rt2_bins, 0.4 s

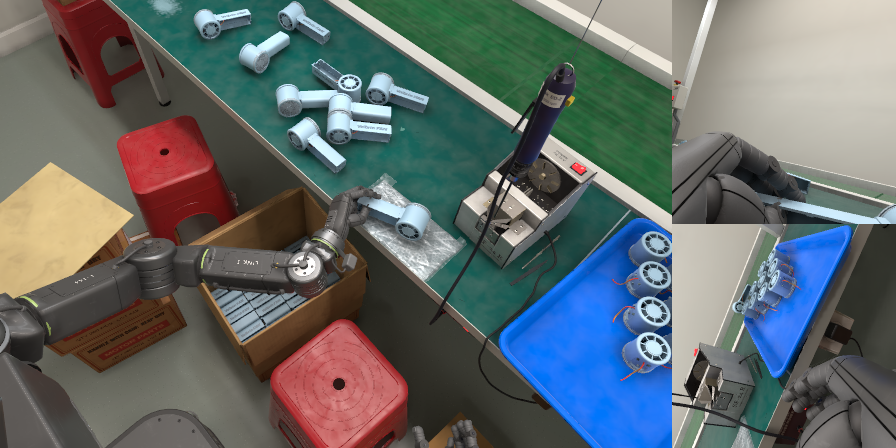R 496 -318 118, 56 82 9, 74 -45 -49, 75, tips 13 -5 104, 17 83 105, 3 83 105, -11 84 102, -24 84 88. L 740 51 36, 92 -22 -33, -38 -76 -54, 0, tips 10 -47 94, 21 -49 105, 6 -50 107, -9 -36 47, -18 -35 43. Camera 299 -307 870, 36 38 -85, 73 -68 0

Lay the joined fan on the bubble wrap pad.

0 128 128 128 128 128 128 15 128 128 128 128 128 128 128 128 128 128 128 128 128 128 128 129 129 125 119 128 128 255 128 128 127 128 127 129 128 128 128 128 128 128 128 128 128
